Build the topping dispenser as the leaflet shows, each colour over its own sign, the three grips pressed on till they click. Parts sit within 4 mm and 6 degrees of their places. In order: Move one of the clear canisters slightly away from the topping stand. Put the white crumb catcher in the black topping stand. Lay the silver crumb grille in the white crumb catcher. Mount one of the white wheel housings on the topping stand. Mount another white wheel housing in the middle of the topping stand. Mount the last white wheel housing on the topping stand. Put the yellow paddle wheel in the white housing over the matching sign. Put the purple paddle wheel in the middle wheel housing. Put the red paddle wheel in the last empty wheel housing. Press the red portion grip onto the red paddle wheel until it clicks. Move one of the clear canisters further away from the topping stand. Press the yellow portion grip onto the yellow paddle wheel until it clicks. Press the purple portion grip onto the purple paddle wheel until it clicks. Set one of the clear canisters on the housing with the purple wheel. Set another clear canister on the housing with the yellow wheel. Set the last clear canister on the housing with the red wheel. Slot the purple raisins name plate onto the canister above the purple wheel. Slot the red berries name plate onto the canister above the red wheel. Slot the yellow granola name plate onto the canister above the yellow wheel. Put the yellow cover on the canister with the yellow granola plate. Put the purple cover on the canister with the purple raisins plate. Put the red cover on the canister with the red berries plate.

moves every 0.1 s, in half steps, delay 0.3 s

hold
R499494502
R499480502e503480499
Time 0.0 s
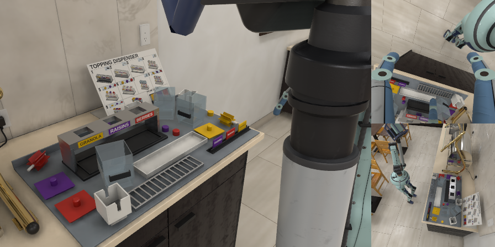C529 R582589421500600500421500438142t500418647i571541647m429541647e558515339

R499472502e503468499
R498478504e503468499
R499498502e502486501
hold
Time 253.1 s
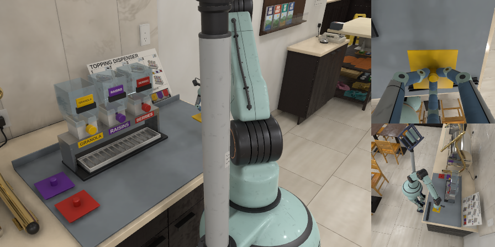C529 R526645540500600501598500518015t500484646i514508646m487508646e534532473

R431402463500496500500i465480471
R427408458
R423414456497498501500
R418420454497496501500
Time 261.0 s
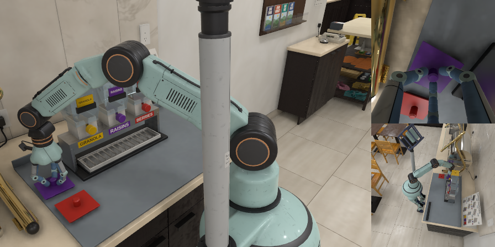C529 R391665448500600500574500568026t500480647i518511647m481511646e465560433

Rt500500499i499500500m504498500
Rt500506497i492495496m507496497
Rt500518490i478487486m520488487
Rt500523487i473484480m525485481
Ri474485482
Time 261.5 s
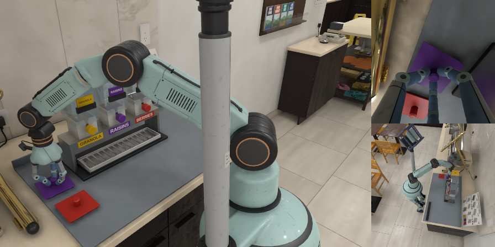C529 R391665448500600500574500568019t500484647i516509647m484509647e465560433

Rm524486483
R500494500
R498468499501498503500t500520488
R494438499502498505500
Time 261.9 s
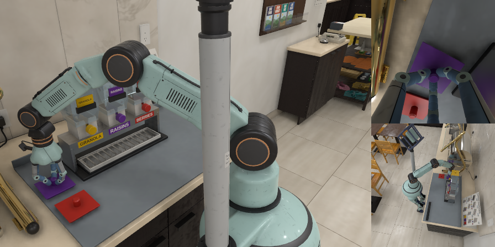C529 R391665448500600500574500568015t500486646i514508646m486509646e465560433

R486408497502500510500
R482388495503498515500t500521488i473485481m525485482
R479378496504496518500t500524485i470484477m528483478
R479372498503494517500t500526483i467482474m531481475
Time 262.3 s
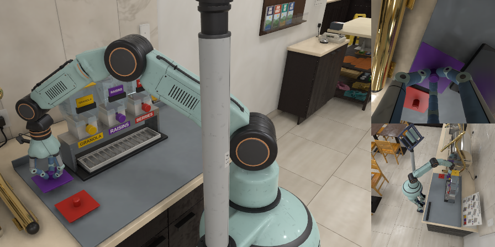C529 R390656448497600501573502568015t500486646i514508646m486509646e468556433

R483374503503494515500t500528482i466481472m532480473
R487374507503492515500
R493372514504490513500
R498376521503490511500
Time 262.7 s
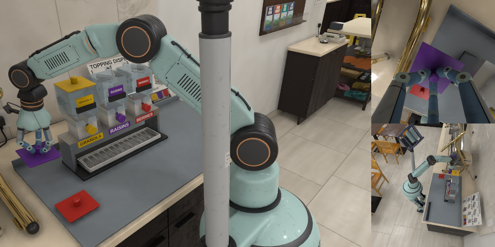C529 R386629447484599503570509571015t500486646i514508646m486509646e476543430

R506378532504492509500
R514384543505494507500
R526388554506496505500
R536396566506496505500
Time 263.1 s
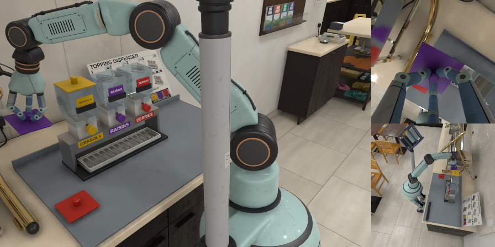C529 R385601450474596504564514576015t500487646i514508646m486509645e484535430

R547410575505498503500
R556422584505502498500
R564442591504504493500
R570458596503504490500
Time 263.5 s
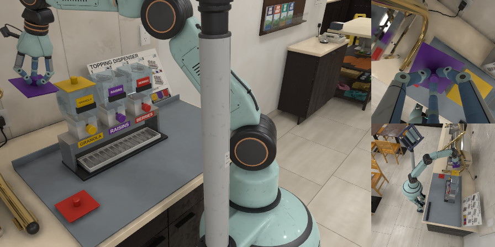C529 R391578463469595508561513578015t500487646i514508646m486509645e491530432

R574476598501506489500
R578492598500510487500
R582512595497510483500
R580532590494510481500
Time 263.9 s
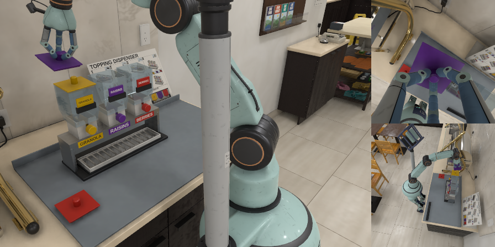C529 R406566483474596510563509577015t500487646i514508646m486509645e497528439

R573554577489508478500
R560568558487506478500
R538568531489504481500
R517558506491500487500
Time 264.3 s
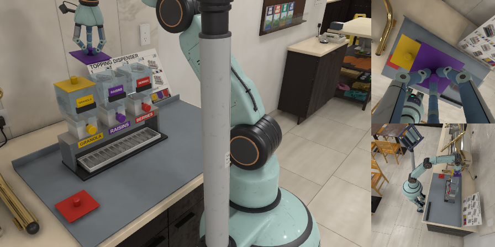C529 R424570503487599508569504572015t500487646i514508646m486509645e500529447

R506536496
hold
hold
hold
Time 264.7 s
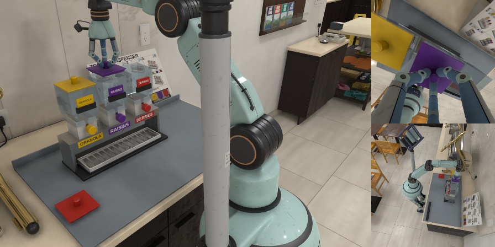C529 R431584509499600500570501571015t500487646i514508646m486509645e498534454

hold
R498502499
R496504498500502500500
R496506498t500527483i466482471m532479472
R498510499
R501512498
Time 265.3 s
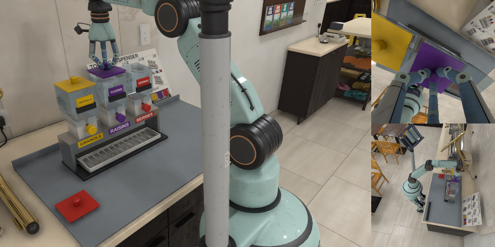C529 R431584508499600500570501571015t500487646i514508646m486509645e498534454

R501510498
R500510500499500502500
R500512500
R500508500
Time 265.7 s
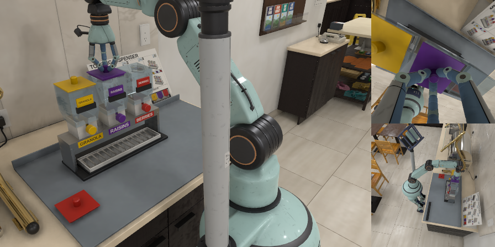C529 R431586508499600500571501570015t500486646i513508646m485508645e498534454

hold
R500502500
hold
hold
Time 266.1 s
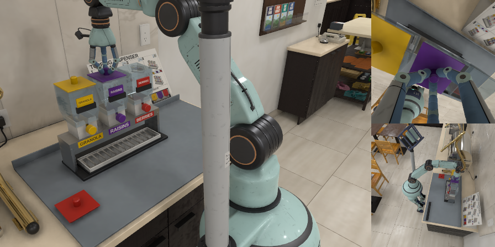C529 R431588508498600500571502570015t500486646i513508646m485508645e498533453

R499500502t500514492i481490488m519489488
Rt500501500i499500500m501500500
R500498500t500498500i502501500m498501500
Rt500496500i503502500m497502500
R500496500t500488500i508505500m491505500
R500488500t500485500i512507500m488506500
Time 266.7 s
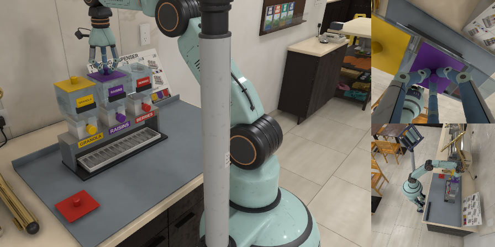C529 R431588508498600500571502570016t500486646i514508646m485509646e498533454

R500462500t500489500i509505500m492504500
R500432500t500496500i504502500m497502500
R498408495
R496402487
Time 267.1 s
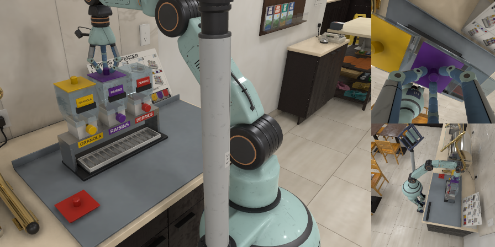C529 R431587508498600500571502570035t500475646i521512646m477513646e498533454

R494422468
R493452447499500497500
R490488423
R487524406
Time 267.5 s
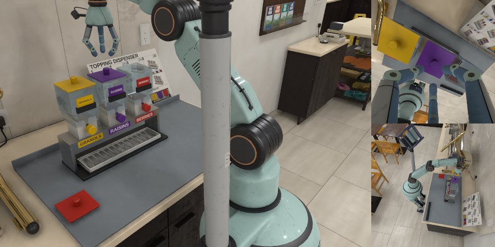C529 R430569507498600500571502570043t500471646i525515646m474515646e495537456

R488552400
R489570402
R487582406
R488586409
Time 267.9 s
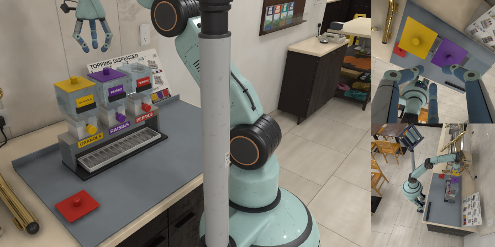C529 R428566491499600500571501571043t500471646i525515646m474515646e497530446

R488588413500498500500
R489592416
R489594420
R490594423
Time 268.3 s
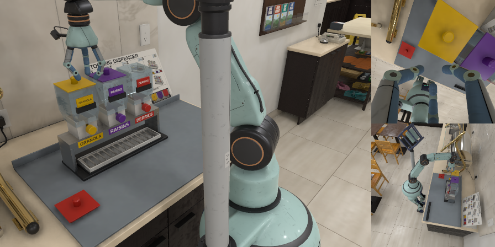C529 R425583471499600500571501570043t500471646i525515646m474515646e505522435

R491598426
R490600427
R491600430
R491604430498498499500
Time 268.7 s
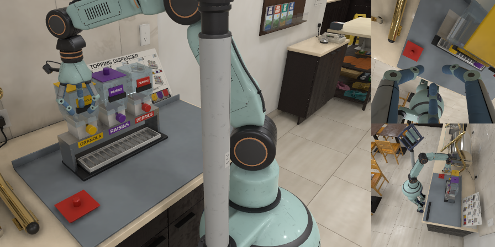C529 R423603453500600500571500571043t500471646i525515646m474515646e504521430

R491604435
R493608438
R494606445
R495600457
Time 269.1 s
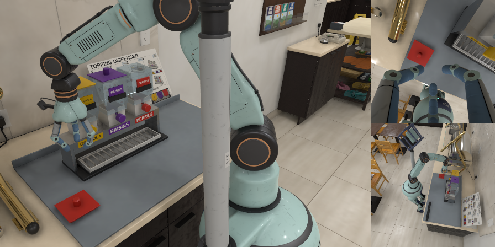C529 R421626437500600500570500571043t500471646i525515646m474515646e497525426

R498584474
R499564488
R499534497
hold
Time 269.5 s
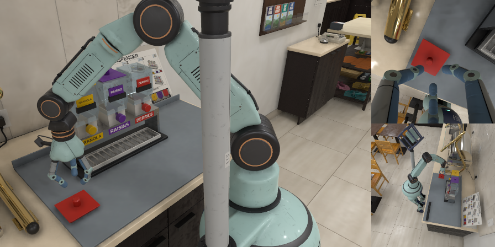C529 R419649426501600500570500571043t500471646i525515646m474515646e486532423

hold
hold
hold
R498516499t500504500i497498500m503498500
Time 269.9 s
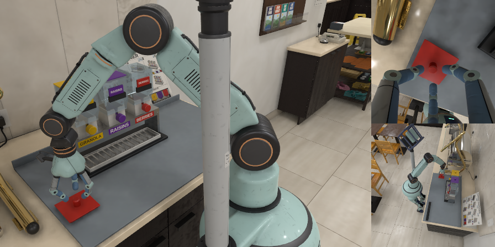C529 R419658424500600500570500571043t500471646i525515646m474515646e482536423

R498530499502500501500
R498536499t500504500i497498500
R501532498t500504500i497498500m503498500
R502518501t500504500i497498500m503498500
R502506501t500504500i497498500
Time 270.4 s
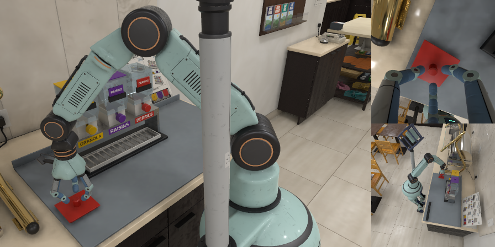C529 R418661424500600500570500572038t500474646i523513646m476514646e480538423

Rt500504500i497498500m503498500
Rt500504500i497498500m503498500
Rt500504500i497498500
Rt500504500i496498500m503498500
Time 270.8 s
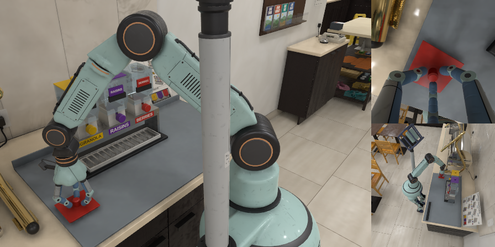C529 R418665424500600500570500571030t500478646i520511646m479512646e478540423

Rt500504500m503498500
Rt500502500i496498500m503498500
Rt500499500i501500500m503498500
Rt500501500i499499500m501500500
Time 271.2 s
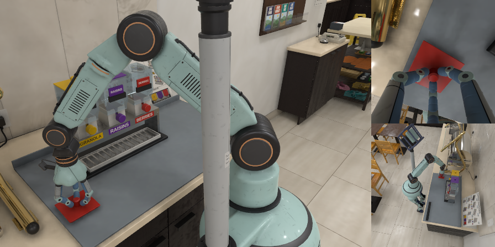C529 R418665424500600500570500571022t500483646i517509646m482510646e478540423

Rt500513494i485491492m514493493
Rt500523487i472484481m525486483
hold
hold
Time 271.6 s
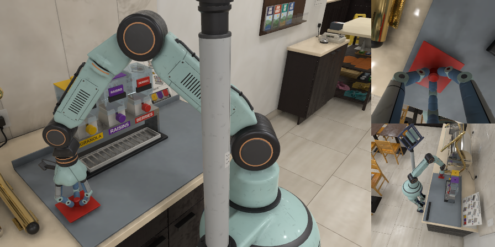C529 R418665424500600500570500571020t500483647i517509647m484509646e478540423

Rt500519489i475485482
hold
hold
hold
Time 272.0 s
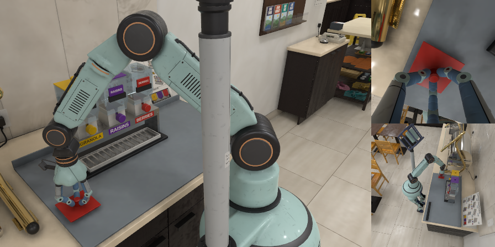C529 R418665424500600500570500571015t500486645i514509646m486508646e478540423

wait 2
R501470503
R504438506
R512410515
R519396525
R519386537t500520488i473484480m526486482
R520384544t500523486i470482477m529484478
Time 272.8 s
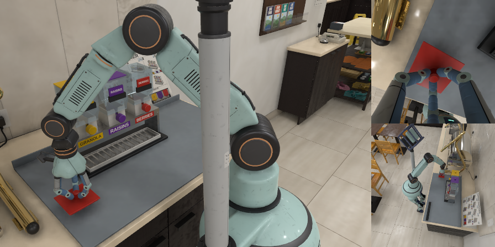C529 R419657425499600501570500572015t500486645i514509646m486508646e481536423

R524386550t500525484i467481473m531482475
R526390556t500527483i466480471m533482473
R526394563
R528398568
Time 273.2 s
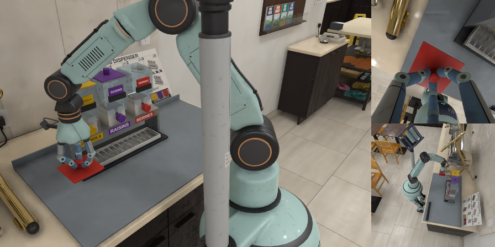C529 R424632433499600500570500572015t500486645i514508646m486508645e496525425

R529400575500498500500
R529404580
R530410583
R530416587
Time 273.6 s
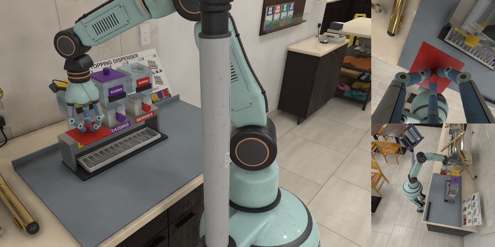C529 R431606449499600500569501572015t500487645i514509646m486508645e511518428

R532420592
R533424598
R532430600
R532434604
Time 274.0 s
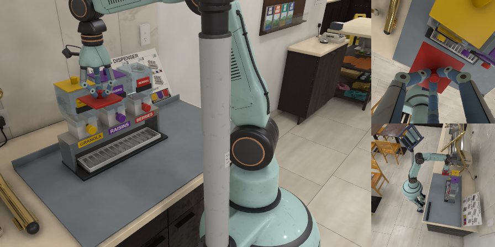C529 R437589465499600500569501572015t500487645i514509646m486508645e516516430

R532442608
R532452613
R530464617
R530476618
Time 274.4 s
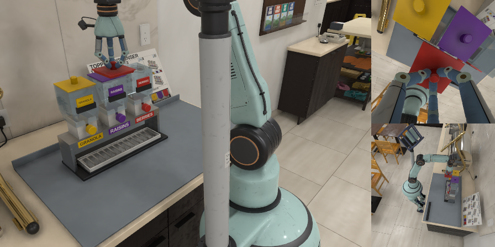C529 R445574487499600500569501572015t500487645i514509646m486508645e516518436

R526498616
R522520612
R510548590
R500568563502498501500
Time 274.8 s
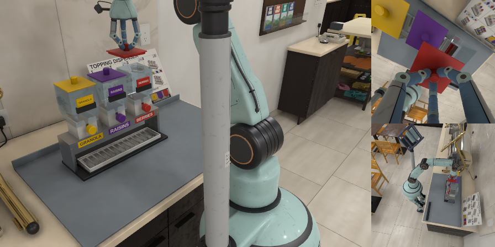C529 R451567512499600500569501572015t500487645i514509646m486508645e510525450

R494570533
R494560512
R497536501
R498512499
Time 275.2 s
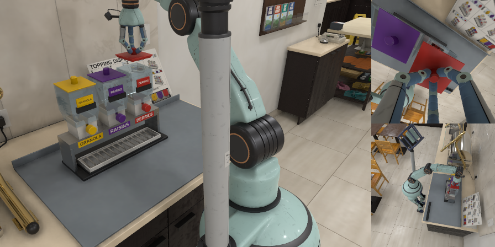C529 R453578530498600500569501573015t500487645i514509646m486508645e506535463

Rt500523485i467482473m530483476
Rt500518490i473485481m524487484
Ri474485481
hold
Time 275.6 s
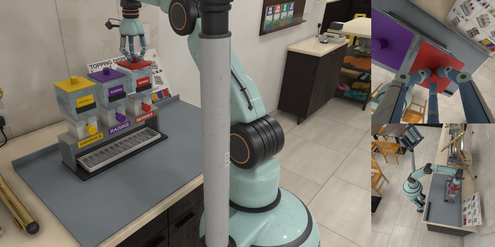C529 R452584531498600500568501573015t500487645i514509646m486508645e506535463

hold
R500502500
R500504500501502498500
R498506499
R498510499
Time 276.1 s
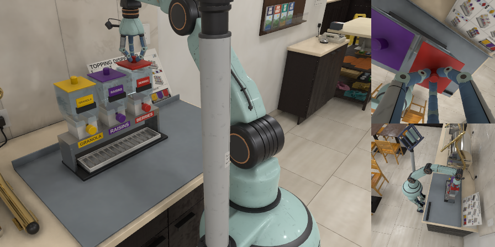C529 R452584531498600500568501573015t500486646i514509646m486508645e506535463

R500512500
R503512499
R501510498
R500510500
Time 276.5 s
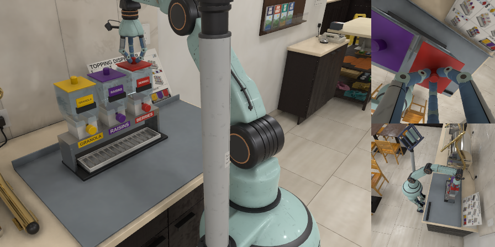C529 R452586531499600501569500572015t500486646i514509646m486508645e506535463

R500510500
hold
R500500500t501520489i472484480m526487482
Rt501521488i471483478m528486481
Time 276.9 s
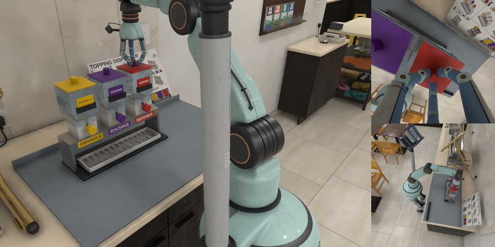C529 R452588531499600501569500572015t500486646i514509646m486508645e506534463

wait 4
Rt500516491i477487484m522489486
R500498500t500506497i491495496m508496496
Rt500499500i501500500m499500500
R500496500t500497500i502501500m497501500
R500494500t500496500i504502500m496502500
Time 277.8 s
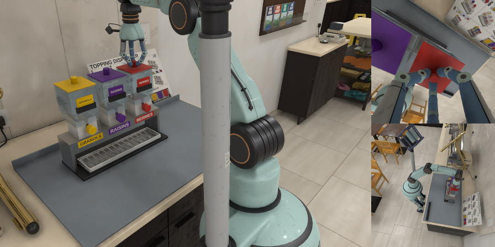C529 R452588531499600501569500572015t500486646i515509646m486508645e506534463

R500490500
R500478500t500497500i502501500m499501500
R500468500t500497500
R500476500t500497500m500501500
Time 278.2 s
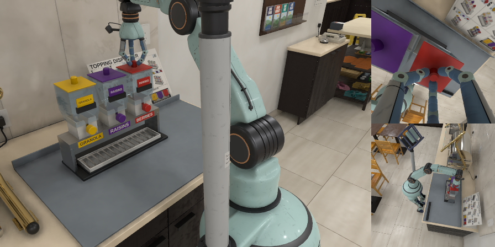C529 R452587531499600501569500572023t500482646i518510646m482510646e506534463

Rm499501501
Rt500498501
hold
R503498499t500493500i506503500m494503500
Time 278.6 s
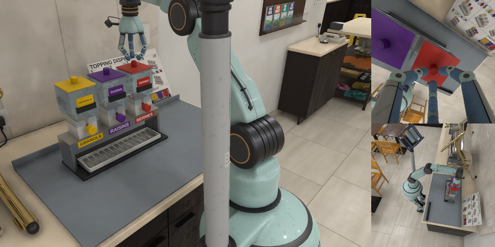C529 R452582531499600501569500572027t500479646i519511646m481511646e506535463

R512480490t500482500i516509500m484509500
R524462479t500471500i526515500m475515500
R544460457t500465500i532519500m469518500
R562466440t500470500i529517500m472517500
R575472428t500480499m481511499
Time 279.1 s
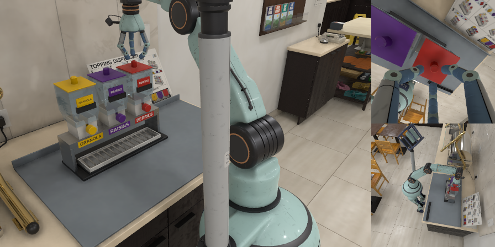C529 R454580529499600501569500572049t500466647i527516647m472516647e507534462

R580480426
R577486429
R569492434
R556496448
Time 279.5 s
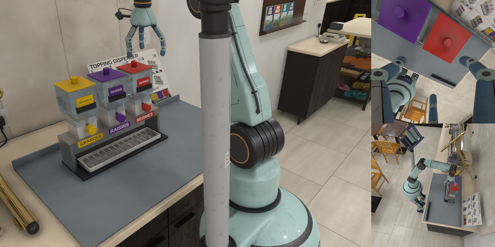C529 R468573516499600501569500572120t500432647i559534647m442534647e518521449

R540498462
R521498481
R507500495
hold
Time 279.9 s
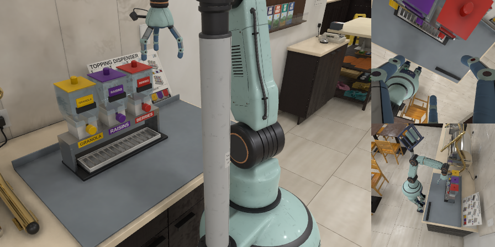C529 R482571503499600501569500572124t500430646i560535647m440535646e531513433

hold
hold
hold
hold
